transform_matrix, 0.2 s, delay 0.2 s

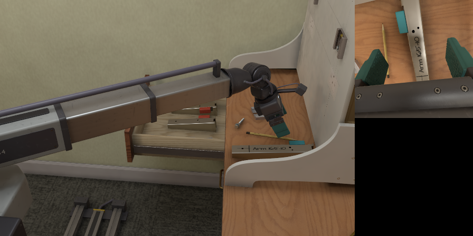R 466 -779 313, 0 -50 -87, -100 0 0, 94. Camera -577 -587 1051, 81 10 -58, 11 -99 -1
matrix: -0.006 -1.000 0.000 0.466 -0.866 0.005 -0.500 -0.779 0.500 -0.003 -0.866 0.313; gripper: 0.094

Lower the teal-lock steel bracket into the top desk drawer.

matrix: -0.006 -1.000 0.001 0.467 -0.865 0.005 -0.501 -0.779 0.501 -0.003 -0.865 0.265
